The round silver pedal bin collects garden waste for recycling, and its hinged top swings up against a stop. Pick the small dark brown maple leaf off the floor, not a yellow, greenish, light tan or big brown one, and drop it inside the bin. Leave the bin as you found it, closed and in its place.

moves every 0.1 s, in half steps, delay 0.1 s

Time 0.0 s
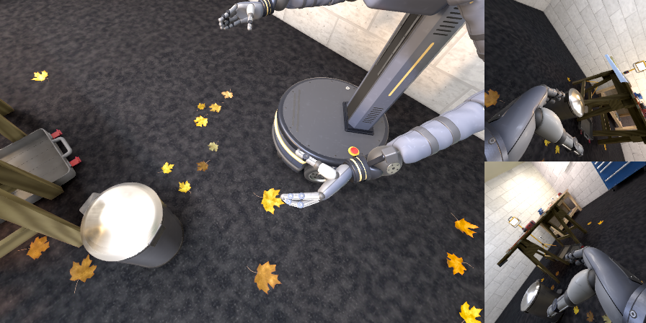C562 R490621459463515408408505538096t515488623i521606624m504606625r487607622l472604602e609609511 L532624307407509535531467589096t515512623i521394624m504394625r487393622l472396602e647577343

hold
E490498
E465493
E434486
E413482
E412481
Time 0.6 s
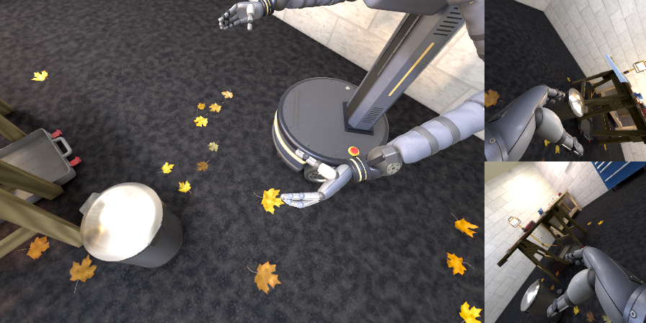C562 R490621459463515408408505538096t515488623i521606624m504606625r487607622l472604602e609609511 L532624307407509535531467589096t515512623i521394624m504394625r487393622l472396602e647577343

E433486
hold
hold
hold
hold
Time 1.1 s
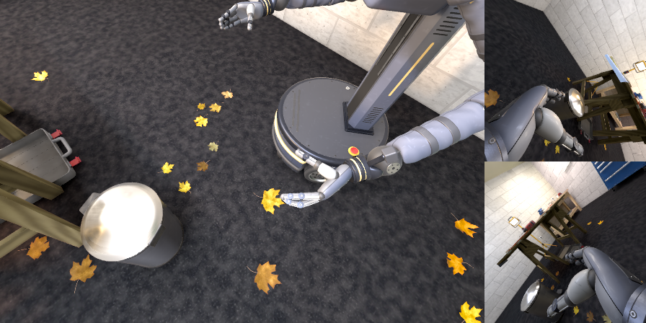C562 R490621459463515408408505538096t515488623i521606624m504606625r487607622l472604602e609609511 L532624307407509535531467589096t515512623i521394624m504394625r487393622l472396602e647577343

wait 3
R500502500 L500502500
R500506500e500508500 L500506500e500508500
R500514500e500516500 L500514500e500514500
R500522500e500522500 L500520500e500522500
R500528500e500528500 L500528500e500528500
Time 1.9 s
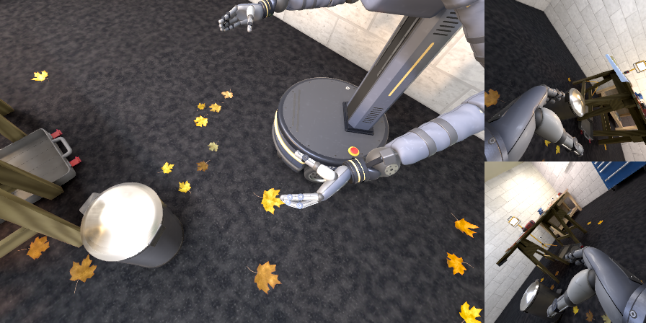C562 R490623459463515408408505538096t515488623i521606624m504606625r487607622l472604602e609611511 L532627307407509535531467589096t515512623i521394624m504394625r487393622l472396602e647579343

R500534500e500536500 L500534500e500534500
R500540500e500540500 L500540500e500540500
R500546500e500542500 L500546500e498544499
R500552500e499542497 L500552500e497548501
R500548500e499542497 L500548500e497546501
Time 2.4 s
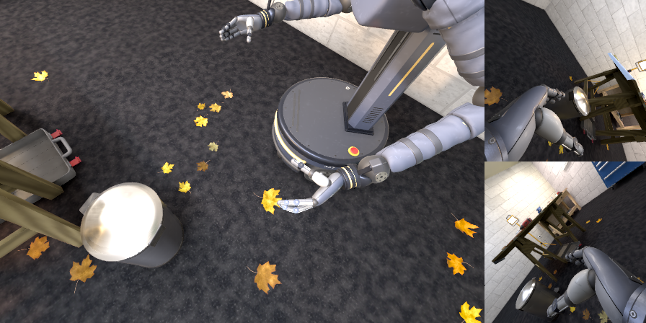C562 R490634459463515408408505538096t515488623i521606624m504606625r487607622l472604602e609620510 L532638307407509535531467589096t515512623i521394624m504394625r487393622l472396602e647588343

R500544500e500542500 L500544500e500542500
R500542500e500542500 L500542500e500542500
R500542500e500542500 L500542500e500540500
R500540500e500540500 L500540500e500540500
R500538500e499540502 L500538500e502538501
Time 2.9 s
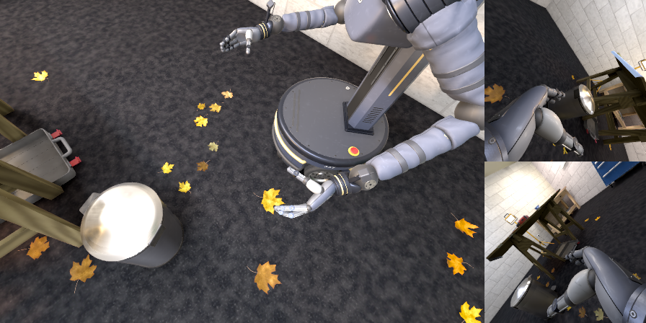C562 R490646459463515408408505538096t515488623i521606624m504606625r487607622l472604602e609632510 L532650307407509535531467589096t515512623i521394624m504394625r487393622l472396602e646601343

R500540500e500540500 L500540500e500540500
R499540502e500540500 L500540500e500540500
R499538502e500540500 L500538500e500538500
R500538500e501540503 L500536500e502538501
R500542500e500542500 L502542501e500540500
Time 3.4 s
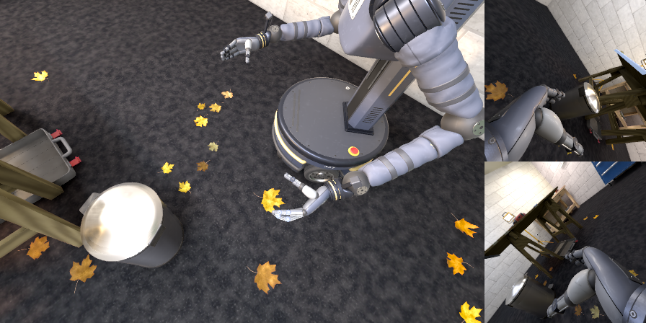C562 R490657459463515408408505538096t515488623i521606624m504606625r487607622l472604602e608643510 L532660307407509535531467589096t515512623i521394624m504394625r487393622l472396602e646611343

R500542500e500542500 L500542500e500542500
R500540500e500542500 L500540500e500540500
R500542500e500542500 L500542500e500542500
R500542500e500542500 L500542500e500542500
R500540500e502542501 L500540500e500542500
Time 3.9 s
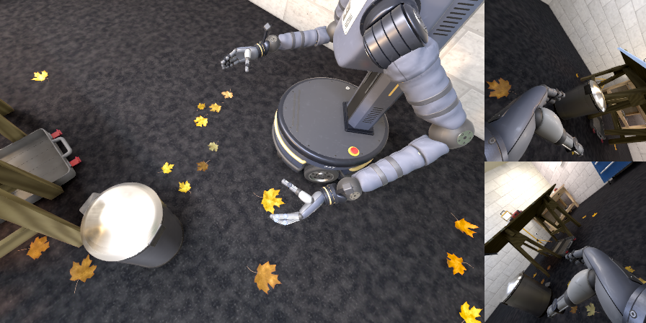C562 R490669459463515408408505538096t515488623i521606624m504606625r487607622l472604602e608654510 L532672307407509535531467589096t515512623i521394624m504394625r487393622l472396602e646623343

R500542500e500542500 L500542500e500542500
R502542501e502542501 L500542500e500542500
R500544500e500542500 L500542500e500542500
R500540500e500542500 L500540500e500540500
R500542500e500542500 L500542500e500542500
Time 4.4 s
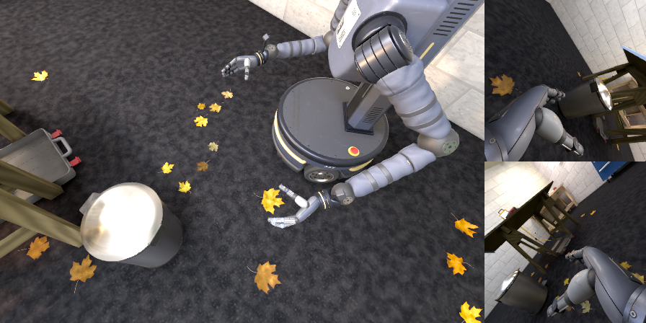C562 R490680459463515408408505538096t515488623i521606624m504606625r487607622l472604602e609665510 L532683307407509535531467589096t515512623i521394624m504394625r487393622l472396602e646634343

R500542500e500542500 L500542500e500542500
R500544500e500542500 L500542500e500542500
R500542500e500542500 L500542500e500542500
R500540500e500542500 L500542500e500542500
R500542500e500542500 L500542500e500542500
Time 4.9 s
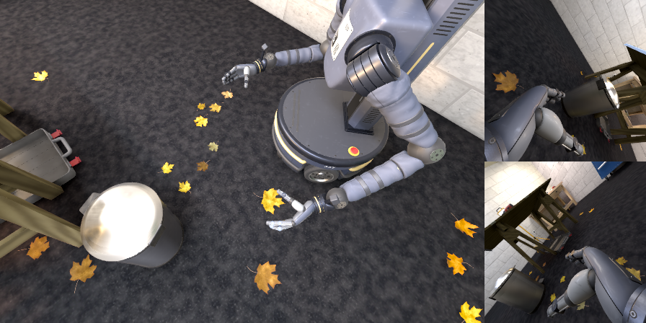C562 R490691459463515408408505538096t515488623i521606624m504606625r487607622l472604602e609677510 L532695307407509535531467589096t515512623i521394624m504394625r487393622l472396602e646645343

R500542500e500542500 L500542500e500542500
R500542500e500542500 L500540500e500540500
R500538500e499540502 L500538500e500540500
R500540500e499540502 L500540500e500540500
R500540500e500540500 L500540500e500540500
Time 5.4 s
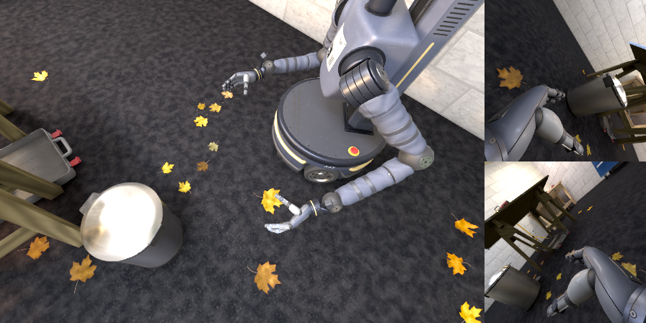C562 R490702459463515408408505538096t515488623i521606624m504606625r487607622l472604602e609688510 L532706307407509535531467589096t515512623i521394624m504394625r487393622l472396602e646657343

R500540500e500540500 L500540500e500540500
R500534500e502540501 L500534500e503538499
R500528500e501540503 L500528500e505534498
R500522500e501530503 L500520500e503524499
R500514500e499516502 L500514500e500516500
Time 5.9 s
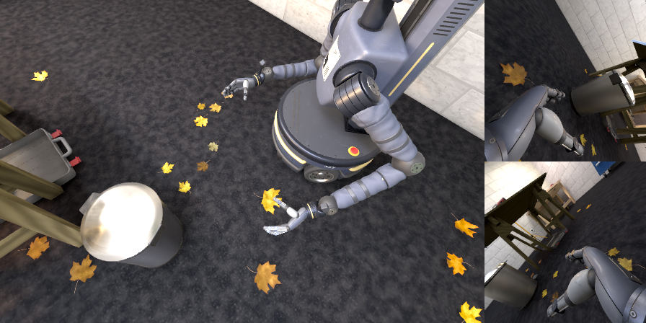C562 R490712459463515408408505538096t515488623i521606624m504606625r487607622l472604602e609699510 L532715307407509535531467589096t515512623i521394624m504394625r487393622l472396602e647667343

R500506500e500506500
L500504500
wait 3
Lm500503500
Li498500500m500520498r500513502l500503502
Li496500500m500547483r501546492l502524507
